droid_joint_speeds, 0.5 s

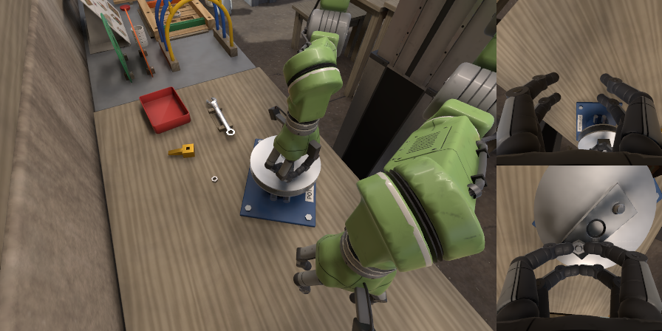R joints -43 0 27 83 125 141 -18, 379 80 934, 0 0 -100, -99 -12 0, 12, tips 19 -14 130, 18 14 131, -18 5 130, -18 -6 130. L joints 17 -14 59 63 127 139 -109, 469 317 976, 0 0 -100, 78 -63 0, 62, tips 18 39 147, 18 -39 146, -18 -39 146, -18 39 146. Torso joints 834. Base. Camera 631 332 1416, -29 -52 -80, -88 48 0

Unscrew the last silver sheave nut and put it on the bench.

[-0.01, -0.17, 0.23, -0.07, 0.00, -0.01, -1.28, 0.89, 0.000, -0.014, 0.005, 0.000, 0.023, 0.010, 0.000, 0.018, 0.009, 0.000, -0.018, 0.009, 0.00, 0.00, 0.00, 0.00, 0.00, 0.00, 0.00, 0.51, 0.000, 0.000, 0.000, 0.000, 0.000, 0.000, 0.000, 0.000, 0.000, 0.000, 0.000, 0.000, 0.000, 0.000, 0.000, 0.000]
